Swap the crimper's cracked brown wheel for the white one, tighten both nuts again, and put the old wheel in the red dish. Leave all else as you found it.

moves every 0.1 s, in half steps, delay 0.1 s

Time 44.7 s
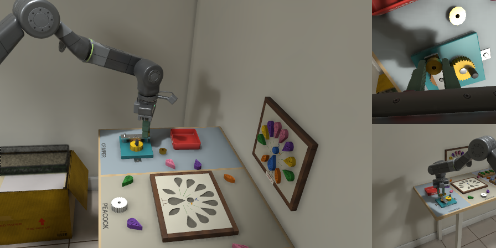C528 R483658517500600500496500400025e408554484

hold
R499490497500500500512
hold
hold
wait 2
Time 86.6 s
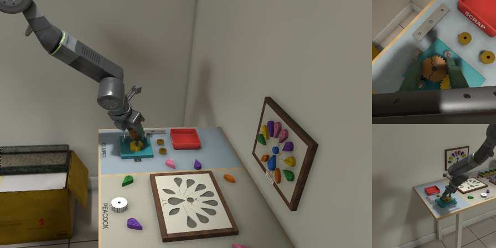C528 R474655516528582550587500450041e399537468

R538442506
R568464510500504500500
R594488515500506500500
R604498516500504500500
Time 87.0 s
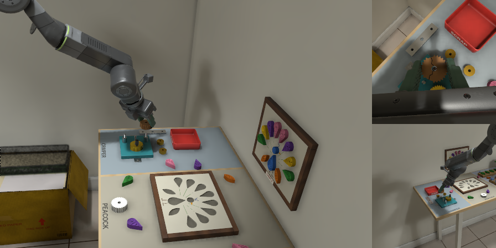C528 R486646518529582549586500449041e399536467

R604498516501504498500
R602502517501506498500
R594508515501506498500
R561528508501506498500
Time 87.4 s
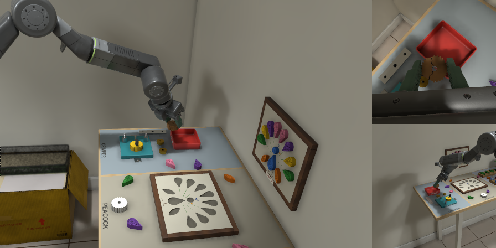C528 R510647522530582548584500446041e412550471

R523542501501506498500
R502528501
hold
hold
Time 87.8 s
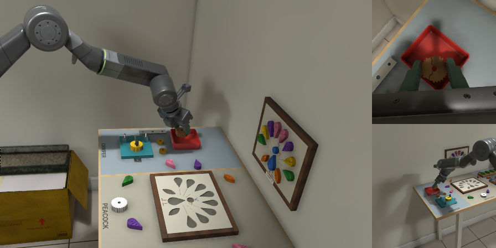C528 R516654523533582547582500443041e418559473

hold
R507506511
R516514522
R517522525
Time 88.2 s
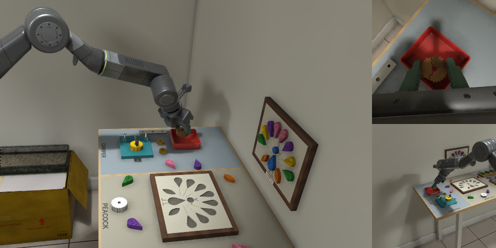C528 R517655525532582547582500443041e419560474

R515524518
R509528510
R501528503
R498522499
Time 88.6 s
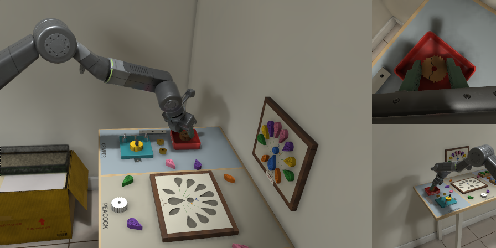C528 R520662529532582547582500443041e422568477

R497512497
R499506497
hold
hold
